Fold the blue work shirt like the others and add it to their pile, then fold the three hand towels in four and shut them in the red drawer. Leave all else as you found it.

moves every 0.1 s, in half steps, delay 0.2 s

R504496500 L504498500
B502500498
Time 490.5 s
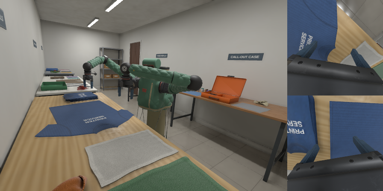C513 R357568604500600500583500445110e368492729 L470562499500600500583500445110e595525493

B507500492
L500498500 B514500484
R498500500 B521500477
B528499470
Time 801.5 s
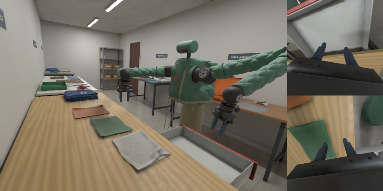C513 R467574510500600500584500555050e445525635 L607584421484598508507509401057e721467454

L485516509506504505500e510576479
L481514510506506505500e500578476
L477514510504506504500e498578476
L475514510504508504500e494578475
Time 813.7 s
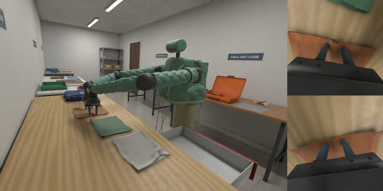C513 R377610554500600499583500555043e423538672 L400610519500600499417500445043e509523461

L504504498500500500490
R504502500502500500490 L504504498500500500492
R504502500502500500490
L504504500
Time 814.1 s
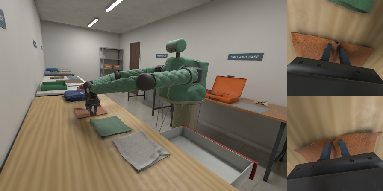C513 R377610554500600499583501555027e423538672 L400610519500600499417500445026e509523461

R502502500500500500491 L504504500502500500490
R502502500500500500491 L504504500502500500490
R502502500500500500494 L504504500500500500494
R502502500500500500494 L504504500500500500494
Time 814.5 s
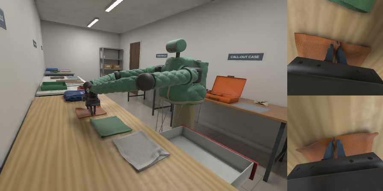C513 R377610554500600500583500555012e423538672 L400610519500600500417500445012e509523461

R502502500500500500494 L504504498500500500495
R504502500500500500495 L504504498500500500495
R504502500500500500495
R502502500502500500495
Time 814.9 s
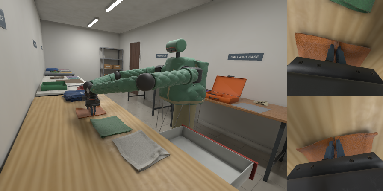C513 R377610554500600499583500555009e423538672 L400610519500600500417500444009e509523461

hold
hold
R504496500 L504498500
R504488500 L504488500
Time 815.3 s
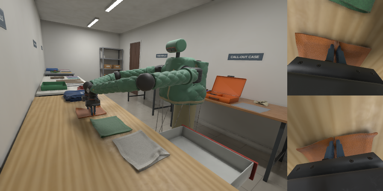C513 R377610554500600500583500555009e423538671 L400610519500600500417500444009e509523461

R504472500 L504472500
R504454500 L504454500e491482509
R504434500 L506436501
R506422501 L508424499
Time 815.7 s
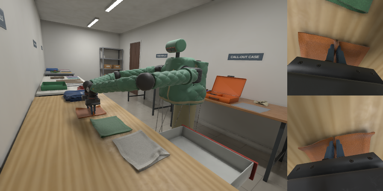C513 R377607554500600500583500555009e422537672 L400607519500600500417500444008e509522460

R508420499500498500500 L510422499
R508420497500496500500e493468487 L512418499500498498500e496470502
R511420495500496500500 L514422497500496498500e498466504
R513420493500494500500 L518420498500494500500
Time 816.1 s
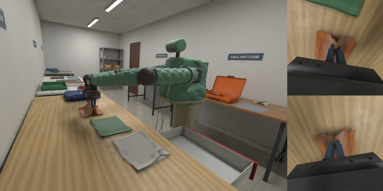C513 R378594554500600500583500556009e422532673 L401594519499600500417499444008e511514458

R519426490500492500500 L526424496500494500500
R523432486500492500500 L533434495500492500500
R532448479502488500500 L543448492500488500500
R539464472502482500500 L555464491500482500500e524486476
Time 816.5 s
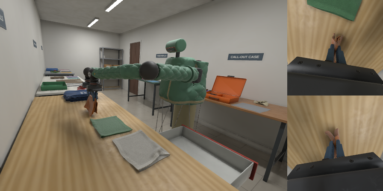C513 R381576552500600499580501559009e421524673 L405576519500600500419500441008e514505455

R548478464500478500500 L568478486500478500500e533486469
R552484461500476500500 L574486487500476498500
R556490459500474500500 L578490485502476498500
R556492459500474500500 L580492485502474500500
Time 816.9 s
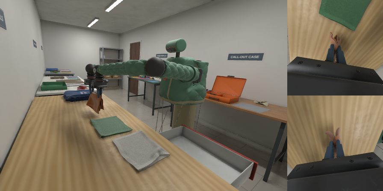C513 R389570546500600500572500569009e420521670 L417570517499600499428499431008e522499448

R558494459500474498500e496506455 L580494485500474500500
R558494457500474498500e496502453 L578492485500474500500
R558492457500474500500e497500451 L580492485500474498500
R556494457500474500500 L578494487500474498500e545496470
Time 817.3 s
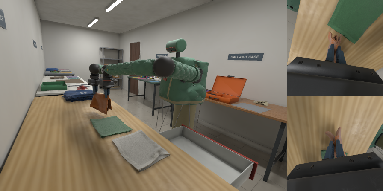C513 R399569539500600500560500580009e420521663 L431569514499600500440500420008e533498439

R556494457500472500500 L575494491500472500500
R556494459500472500500 L571494493500472500500
R558496457500472500500 L569498494500472498500
R556496457500472500500 L567498496500472498500
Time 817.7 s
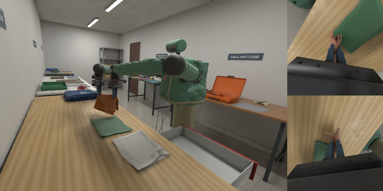C513 R412568528500600500541500591008e419520655 L449568511499600500459499409008e544495431

R556498455500470500500 L567498496500470500500
R556496457500470500500e501502446 L566496498500470500500e538502480
R558498457500470500500 L566496498500470500500e538500482
R554496461498472500500 L562496500500472498500e534502483
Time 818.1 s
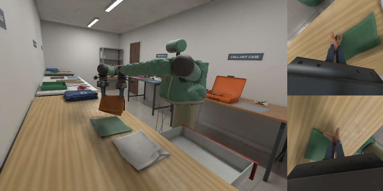C513 R424568519500600500521500598008e419521646 L463568510500600500479500402008e554495426

R545498468498476500500 L552498499500476498500e527506487
R535496475500480500500 L540498502500480500500e521506490
R522498484500486500500 L526498502500486500500e513502495
R515496491500492500500 L518496504500492500500e504504498
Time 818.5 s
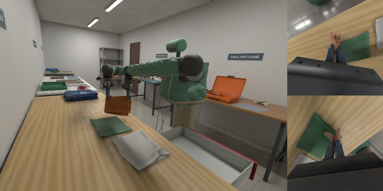C513 R434568511500600500502500600008e420520637 L475568509500600500497500400008e563494422

R508496499
hold
L502498502500498500500
R500498502
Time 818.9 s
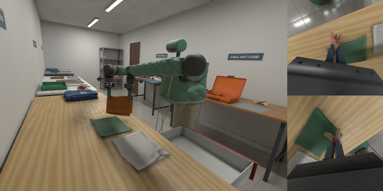C513 R437567508500600500498500600008e420520633 L478568510500600500502500400008e566494421

R500498502500498500500
hold
hold
hold
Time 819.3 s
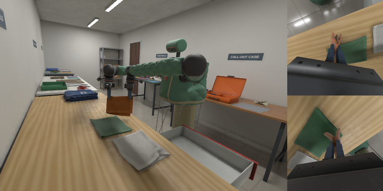C513 R437568508500600500497500600008e420520633 L478568509500600500503500400008e566494421

hold
hold
R500496504
hold
hold
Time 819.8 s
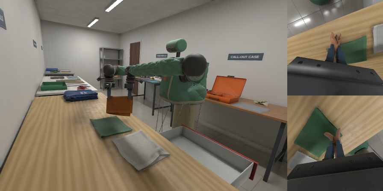C513 R437568508500600500497500600008e420520633 L478568509500600500503500400008e566494421

hold
hold
B500501503
B498504512
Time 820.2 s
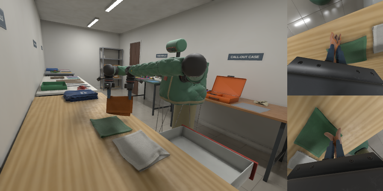C513 R437568508500600500497500600008e420520633 L478568509500600500503500400008e566494421

B495509525
B491514539
B489519551
B487522561
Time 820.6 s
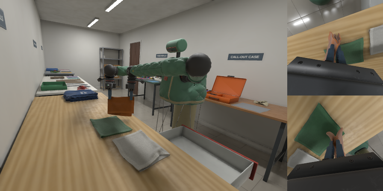C513 R439568504501600500495500600008e421520626 L481568506500600500505500400008e575494419

B484525569
B483526573
B483527575
B483526576
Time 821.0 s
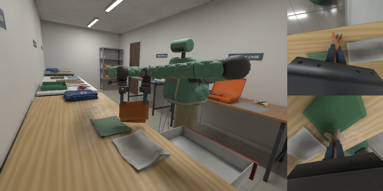C513 R472568471500600500476500597008e430520590 L513568481500600500524500403008e617494412

R500498502 B485524569
B487522563
B488520554
B491515541
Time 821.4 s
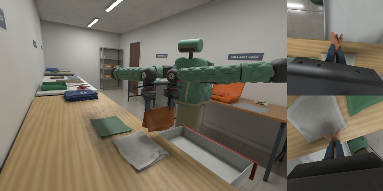C513 R516567441500600500456500590008e449520549 L554568459499600500544501410008e669494415

B494510527
B497504514
hold
hold
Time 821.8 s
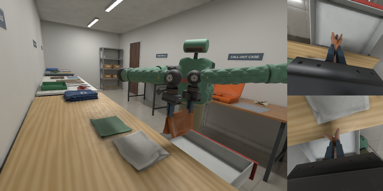C513 R542568429500600500446500584008e464520527 L578568452499600500554500416008e699494422

hold
hold
hold
hold
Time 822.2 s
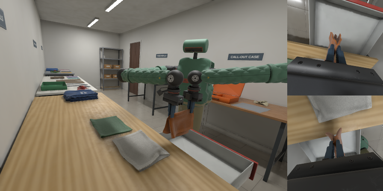C513 R544568428500600500445500583008e465520526 L579568451500600500555500417008e701494422

hold
hold
hold
hold
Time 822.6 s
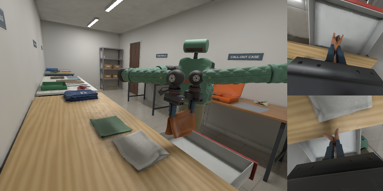C513 R545568428500600500445500583008e465520526 L580568451499600500555500417008e701494422

hold
hold
hold
hold
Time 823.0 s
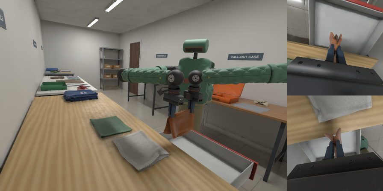C513 R545568428500600500445500583008e465520526 L580568451500600500555500417008e701494422

hold
hold
hold
hold
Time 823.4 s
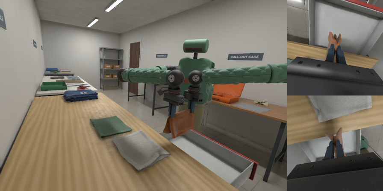C513 R545568428500600500445500583008e465520526 L580568451500600500555500417008e701494422

hold
hold
hold
hold
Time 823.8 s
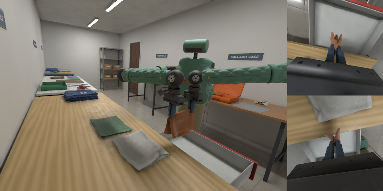C513 R545568428500600500445500583008e465520526 L580568451500600500555500417008e701494422

hold
hold
hold
hold
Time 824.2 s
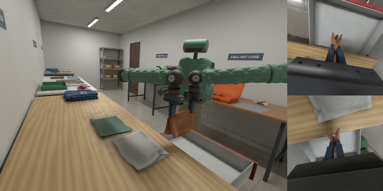C513 R545568428500600500445500583008e465520526 L580568451500600500555500417008e701494422

hold
hold
hold
hold
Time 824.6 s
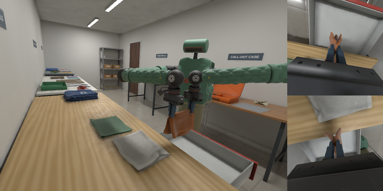C513 R545568428500600500445500583008e465520526 L580568451500600500555500417008e701494422

hold
hold
hold
R506498505 L506498505
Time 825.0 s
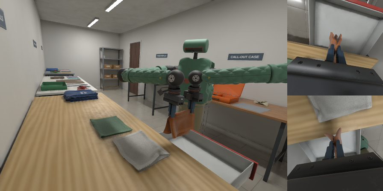C513 R545568428500600500445500583008e465520526 L580568451500600500555500417008e701494422

R514500505 L514500505
R525504508 L525504508
R535508511498500500500 L535508511498500498500
R545510512496500498500 L543510512
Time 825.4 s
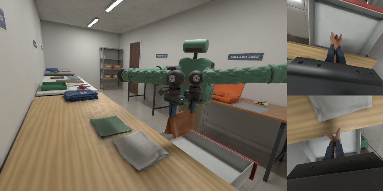C513 R546568428500600500445500583008e465521525 L581568451500600500555500417008e703494423

R551512513 L549512513496498498500
R553512515498498498500 L553512515
R553512515498498498500 L553512515498500498500
R553512515496498498500 L553512515498500496500e541506510
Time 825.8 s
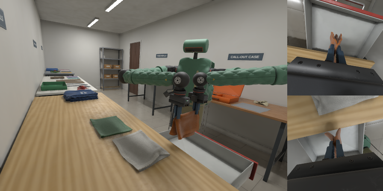C513 R555571430501600499445502583008e468523522 L590571453501600499555499417008e710496424

R553512513 L551512513
R549512513498500498500 L551512513496498498500
R549516513498500498500e522512478 L549516513496500498500
R541524510496500498500e520516482 L541524512
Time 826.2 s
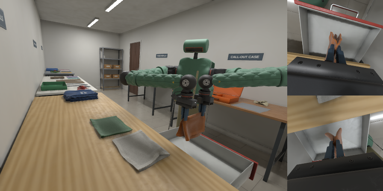C513 R566574433502600497445504583008e472526519 L601574456502600497555497417008e720497427

R531530507 L529532507498500498500
R518540502496500498500 L518540502496498498500
R510550499 L510548499e498524496
R506552499496498498500 L508552499496500498500e492526495
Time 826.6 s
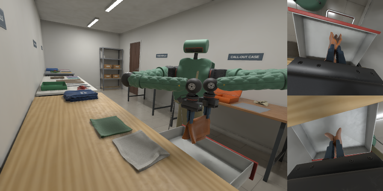C513 R575578434503600496445505583008e475528515 L610578457503600496555495417008e728501429

R508552497 L508552497496500498500e492526495
R508554497496500498500 L508554499496500498500e497530494
R508550497 L506550497e492528495
R506552499496500498500 L506552499496500498500e493528493
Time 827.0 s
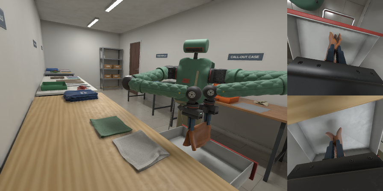C513 R577591434504600494445508583008e476535515 L612591456505600494555492417008e728506429

R506552501 L506552499e488530495
R502550502494500497500 L504550502494500497500e481524492
R499552506492500495500 L499550506494500495500
R493548509492498495500 L495548512492500495500
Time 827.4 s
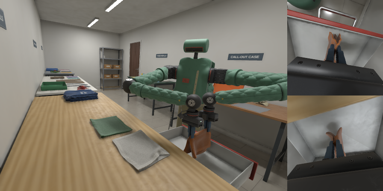C513 R579602433505600492445510583008e478541516 L614602455506600492555490417008e727511428

R491544515492498495500 L490546517490500495500
R486534525491500493500 L486534525490500495500
R481524532491500493500 L481524532491500493500
R474510540491500493500 L474510540491500493500
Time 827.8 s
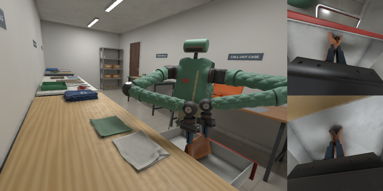C513 R578613434508599488445515582008e476548520 L613613457509599487554484418008e720517426

R472504546490500495500 L472504546491500493500e424510479
R471500548491500493500 L470500545490500495500e421510482
R472500546491500493500 L470500545491500493500e417510484
R472500544491500493500 L472500546491500493500e415514488
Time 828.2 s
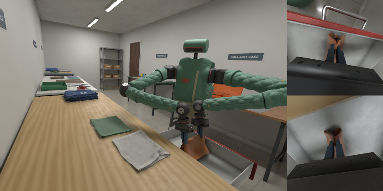C513 R573617442512597481446523581008e468552530 L608617465513597481554477419008e706520422

R472504546491500493500 L471504548491500493500e415514488
R472512546491500493500 L474512546491500493500
R472512542491500493500 L472514544489500493500
R474520542491500493500 L474520542489500493500
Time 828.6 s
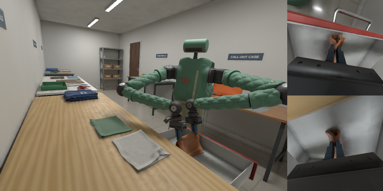C513 R567618451517595475448531579008e460555543 L602618474517595475552469421008e688523419

R474524540489500493500 L474524542491500493500
R476526538490500495500 L476526538492500495500
R478528538494500497500 L478528536494500497500
R481528534496500498500 L481528534496500498500e445530509
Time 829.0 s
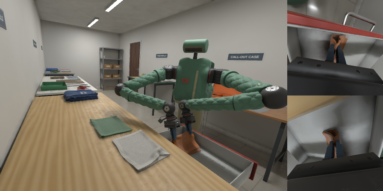C513 R561623460522592468449539577008e453558557 L596623483522592468551461423008e669529419

R483526529 L483526529496500498500e451526509
R488518519 L488518521e467518507
R495510512498500500500 L495510512
R499504506 L501504506
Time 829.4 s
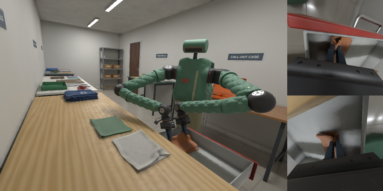C513 R557629467523591465450542576008e450561567 L591629489523591465550458424008e656535421

hold
hold
hold
hold
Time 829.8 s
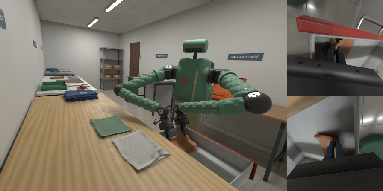C513 R556631468523591465450542576008e449561569 L591631491523591465550458424008e654537422

L502498500
R506498499 L504498498
R506498497 L506498499
L506498499
hold
R502496500
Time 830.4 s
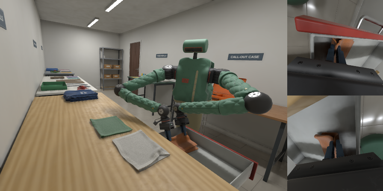C513 R556631468523591465450542576008e450562569 L591631491523591465550458424008e655537422

hold
R504498500500500500522 L502498500500500500522
hold
hold
hold
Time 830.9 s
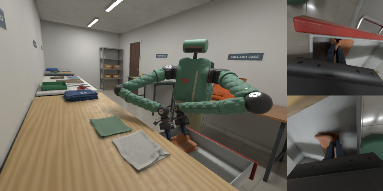C513 R556631468523591465450542576008e450562568 L591631491523591465550458424011e655537422

R500494502 L502494502
R500486504502500502500 L499486506
R497472508504500502500 L497474508504500502500
R495456510506500505500 L495458510508500505500
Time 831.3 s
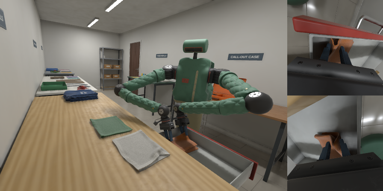C513 R556631468524591465450542576030e450562568 L591630491524591465550458424030e655537422

R495444512509500507500 L493444509509500507500
R497438506513500509500e497454468 L495438508511500509500e533466491
R498436500515500509500e502450458 L498436500513500509500e545462488
R499434492515500509500 L499434492515500511500e563464490
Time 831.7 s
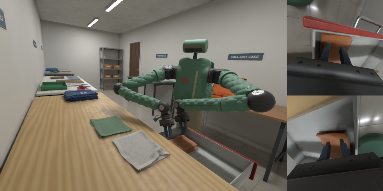C513 R555623469521593468449538577030e448556567 L590623492521593469551462423030e658533421

R501434488517500512500 L501436488517500512500e575468491
R502434484517500512500 L500436484517500512500e577466493
R498436480517500512514 L498438480517500512514e575466497
R494438475517500512500 L494440477517500512500
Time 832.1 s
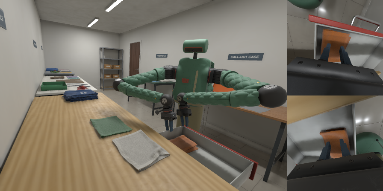C513 R554609468514597479447525581030e449546557 L589609491513597479553475419030e669525419

R493442473517500512518 L493442473517500510526
R491444473517500512500 L491444471517500510500
R490450475515500509504 L488450475515500509504
R492464481511500507500 L492464483509500507500
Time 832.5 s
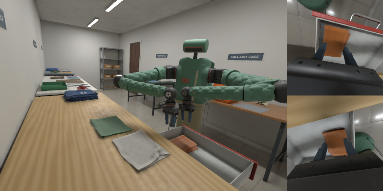C513 R553598464507599490446512583053e452536547 L588598487506599490555488417054e684519419

R495478489 L495478491506500505500
R498488498502500502500
hold
L500498502
